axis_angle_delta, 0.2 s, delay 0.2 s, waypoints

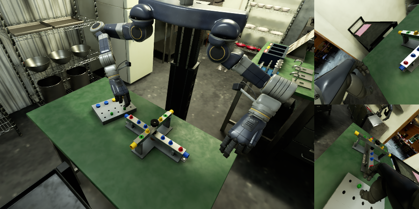R 317 -170 929, 0 0 -100, 42 91 0, 34, tips 15 22 124, 24 71 125, 6 71 125, -10 40 66, -22 39 60. L 442 377 1059, 0 -1 -100, -94 35 -1, 37, tips 15 -21 125, 23 -72 125, 6 -73 125, -10 -40 66, -21 -39 60. Base. Camera 881 301 1527, -69 -33 -64, -48 88 6

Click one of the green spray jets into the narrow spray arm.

right position: -0.1 -0.1 -2.3; rotation: 0.32 0.13 0.94 0.5; gripper: 2.5; thumb: 0.0 0.4 0.0; index: 0.0 -0.4 0.0; middle: 0.0 -0.6 0.0; ring: 0.0 0.0 0.0; little: 0.1 0.0 -0.1
left position: 0.0 0.0 0.0; rotation: 0.70 -0.21 -0.69 0.5; gripper: 3.7; thumb: 0.0 0.1 0.0; index: 0.0 0.0 0.0; middle: 0.0 0.0 0.1; ring: 0.0 0.0 0.0; little: 0.0 0.0 0.0
base: 0.0 0.0 0.0
